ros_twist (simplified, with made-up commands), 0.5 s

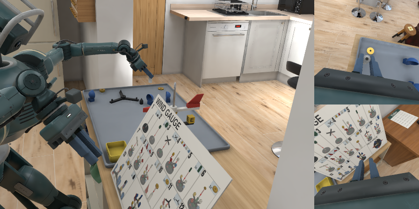R 403 -341 1046, 66 -12 -74, -17 -98 0, 16. L 501 625 913, 64 21 -74, 30 -95 0, 19. Base. Camera 540 -933 1450, 0 91 -41, 100 2 4

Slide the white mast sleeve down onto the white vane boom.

right_twist: {linear: {x: 0.000, y: 0.000, z: 0.000}, angular: {x: 0.00, y: 0.00, z: 0.00}}
right_gripper: {position: 0.016}
left_twist: {linear: {x: 0.054, y: -0.220, z: 0.095}, angular: {x: -0.02, y: 0.00, z: -0.19}}
left_gripper: {position: 0.000}
cmd_vel: {linear: {x: 0.000, y: 0.000}, angular: {z: 0.000}}
